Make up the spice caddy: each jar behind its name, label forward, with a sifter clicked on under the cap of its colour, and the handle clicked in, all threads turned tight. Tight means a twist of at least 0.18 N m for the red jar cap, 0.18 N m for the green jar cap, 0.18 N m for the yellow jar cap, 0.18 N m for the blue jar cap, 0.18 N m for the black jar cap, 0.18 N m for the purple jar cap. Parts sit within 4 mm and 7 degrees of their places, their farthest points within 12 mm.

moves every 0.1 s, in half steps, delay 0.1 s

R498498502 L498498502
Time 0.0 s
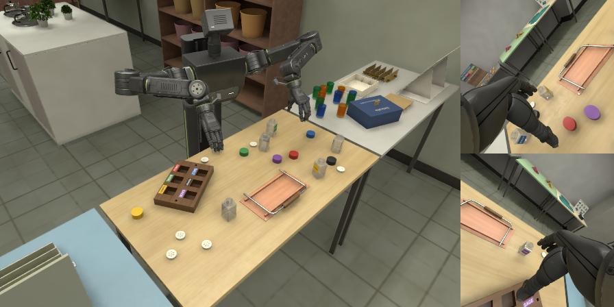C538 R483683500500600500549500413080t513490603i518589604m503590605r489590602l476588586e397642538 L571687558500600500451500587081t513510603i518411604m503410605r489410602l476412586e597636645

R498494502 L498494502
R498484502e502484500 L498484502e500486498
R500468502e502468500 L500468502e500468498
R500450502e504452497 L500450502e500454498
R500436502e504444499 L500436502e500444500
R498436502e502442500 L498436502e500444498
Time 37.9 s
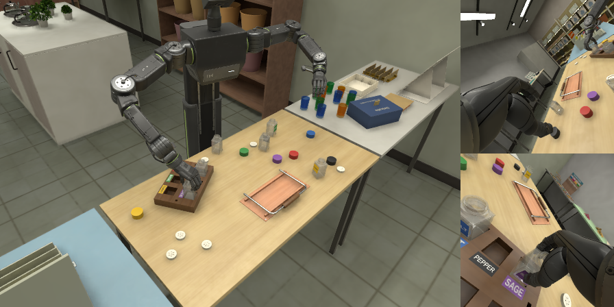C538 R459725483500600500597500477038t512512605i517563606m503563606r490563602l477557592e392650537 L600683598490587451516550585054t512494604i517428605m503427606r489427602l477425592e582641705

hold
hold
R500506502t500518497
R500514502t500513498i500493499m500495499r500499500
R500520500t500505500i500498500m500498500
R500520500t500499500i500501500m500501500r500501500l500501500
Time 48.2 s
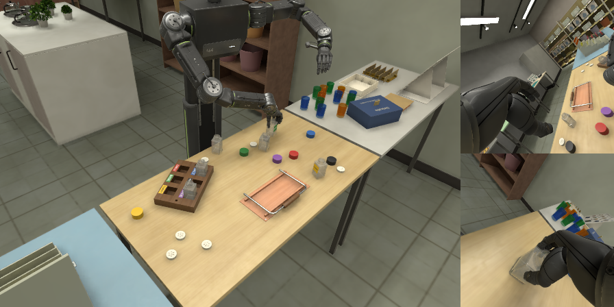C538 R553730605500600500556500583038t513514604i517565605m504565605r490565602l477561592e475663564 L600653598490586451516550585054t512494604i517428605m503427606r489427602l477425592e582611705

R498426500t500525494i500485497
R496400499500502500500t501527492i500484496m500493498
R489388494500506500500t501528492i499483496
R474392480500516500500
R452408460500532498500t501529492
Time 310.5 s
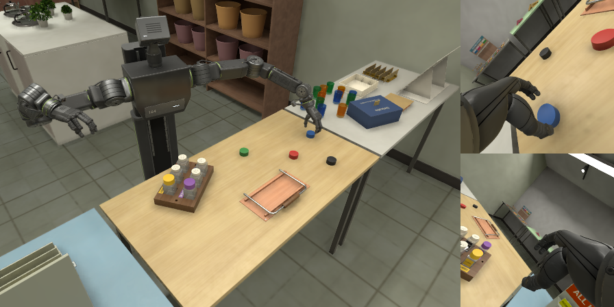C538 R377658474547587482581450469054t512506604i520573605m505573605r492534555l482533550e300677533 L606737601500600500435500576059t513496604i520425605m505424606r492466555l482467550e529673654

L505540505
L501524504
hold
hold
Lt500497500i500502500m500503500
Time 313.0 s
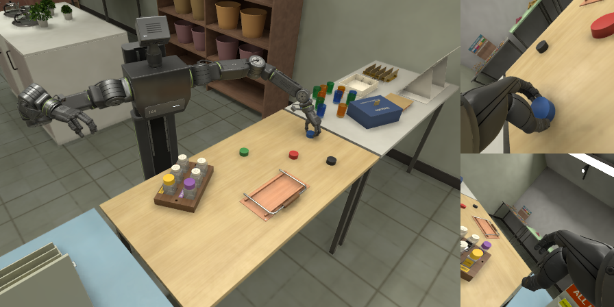C538 R377658474547587482581450469054t512506604i520573605m505573605r492534555l482533550e300677533 L606741602500600501435500576037t512485604i520436605m506435605r491464548l482465543e530672651

L498492500t503472492i498514497m499514496
L496482499t503475494i498512498m499513497
L482470487t502478494i498511498m499511497l500499499
L462460466t502481496i499509499m500509498
L436458444t502483497i499508499m500508498
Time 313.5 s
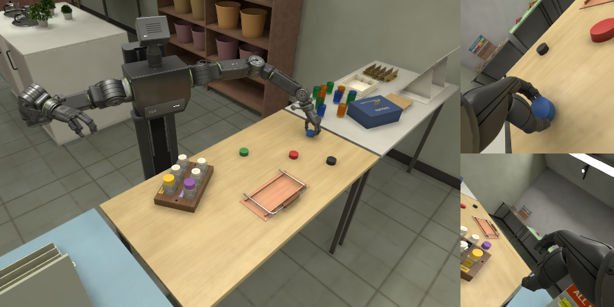C538 R377658474547587482581450469054t512506604i520573605m505573605r492534555l482533550e300677533 L604738600500600501435500576038t512485604i520435605m505435605r491464547l482465543e529673654

L414460424t501484497
L397464410
L388466404498498500500t501483497
L385468400t501479495i499510498m500510497
L383470400t502476494i499512498m500512497
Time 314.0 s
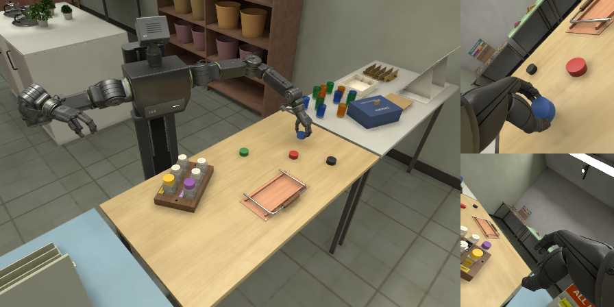C538 R377658474547587482581450469054t512506604i520573605m505573605r492534555l482533550e300677533 L585731582501600501434500575038t513486604i520435605m505435605r491464547l482464542e526673658

L383470400
L382470403t502475494
L380470405t502476494
L378472407
L377472410t502478495i499511498m500511497
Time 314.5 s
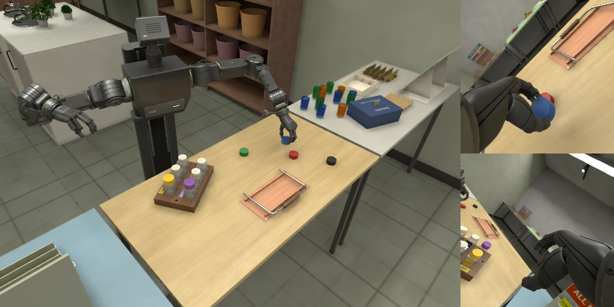C538 R377658474547587482581450469054t512506604i520573605m505573605r492534555l482533550e300677533 L562725562501600500434500575037t513485604i520435605m505435605r491464547l482464542e530670653

L374470414t501479495
L372470419i499510498m500510497
Re500502500 L369472423t501480495e531470409
L367470425e529464398
L366470428e525456386
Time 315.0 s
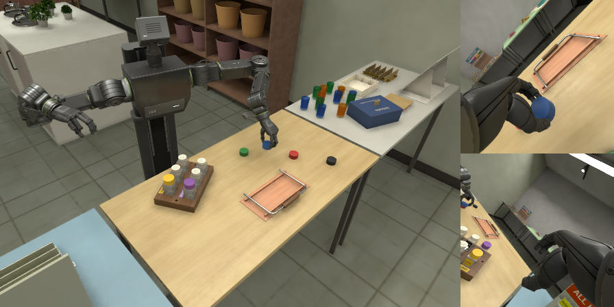C538 R377658474547587482581450469054t512506604i520573605m505573605r492534555l482533550e301677533 L536719545500600500434500575038t512486604i520436605m505436605r491464547l482464542e536665637

L364470432t502479495e517452375
L361472437e507448365
L360472441e491430353
L358470443e473412346
L359470447500498500500e450394342
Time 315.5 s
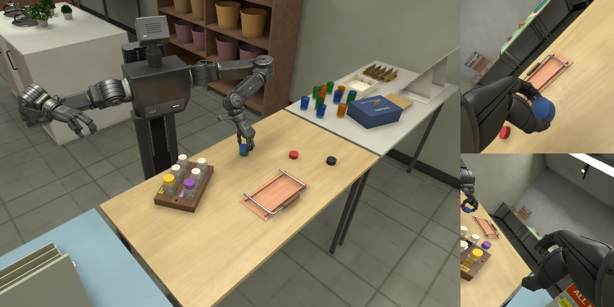C538 R377658474547587482581450469054t512506604i520573605m505573605r492534555l482533550e301677533 L509714531500600500434500575038t512486604i520436605m505436605r491464547l482464542e537653609

L357470450e426384342
L357472450e401378351
L359470449e377378363
L368474452e366390385
L383478459e371412409
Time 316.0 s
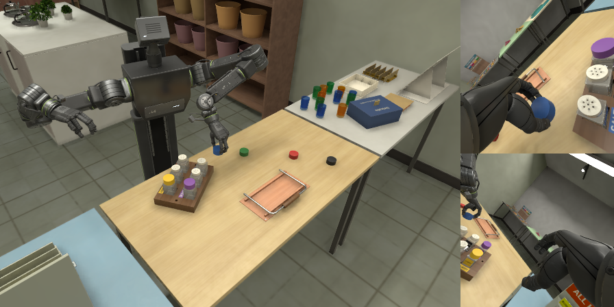C538 R377658474547587482581450469054t512506604i520573605m505573605r492534555l482533550e301677533 L480708520501600500433500575038t512486604i520436605m505436605r491464547l482464542e518630580

L409488469e399446434
L440502480
L468510489
hold
hold
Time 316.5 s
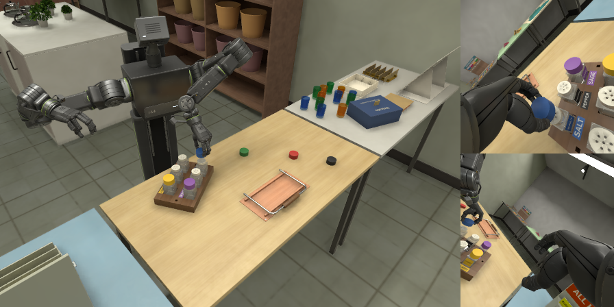C538 R377658474547587482581450469054t512506604i520573605m505573605r492534555l482533550e301677533 L468708515500600500433500575038t512486604i520436605m505436605r491464547l482464542e505623570

L498500502
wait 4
Lt502478495
L503500504
L505500505
hold
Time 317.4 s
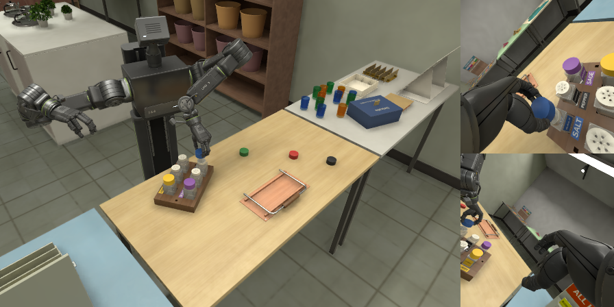C538 R377658474547587482581450469054t512506604i520573605m505573605r492534555l482533550e301677533 L468708515500600500434500575038t512486604i520436605m505436605r491464547l482464542e505624570

hold
hold
hold
L501504504
L499512506
L499524506
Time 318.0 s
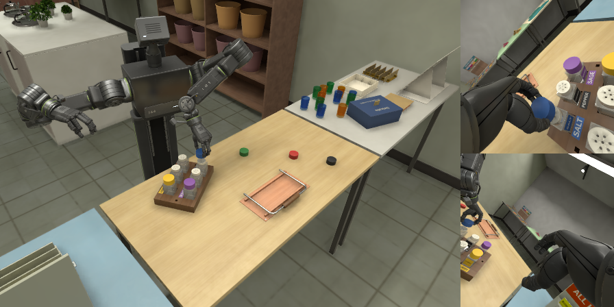C538 R376658474547587482581450469054t512506604i520573605m505573605r492534555l482533550e301677533 L468709516500600500434500575038t512486604i520436605m505436605r491464547l482464542e505624570

L501534504
L500540502
L502540502
L501536504
L501528504
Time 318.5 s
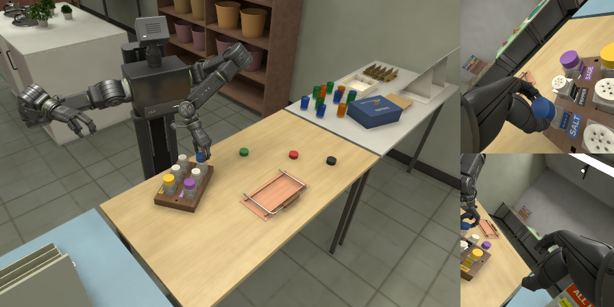C538 R377658474547587482581450469054t512506604i520573605m505573605r492534555l482533550e301677533 L468716516500600500434500575038t512486604i520436605m505436605r491464547l482464542e505628566

L501518504e494508489
hold
hold
hold
hold
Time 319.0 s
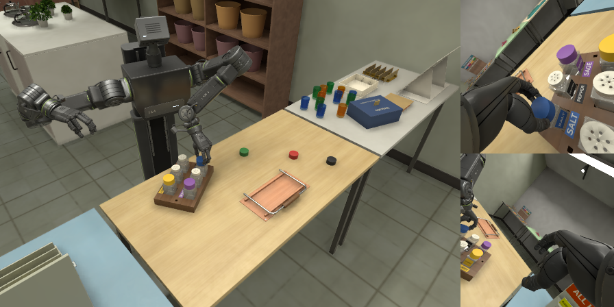C538 R376658474547587482581450469054t512506604i520573605m505573605r492534555l482533550e301677533 L468719516500600500434500575038t512486604i520435605m505436605r491464547l482464542e504629565

L500500502500518500500
L500502502500538500500
L501502504500564500500e538500534
L501502504500582500500e561514548
L501502506500596500500t502477494i498511498m500511497e580534561
L501502506500602500500e589552568
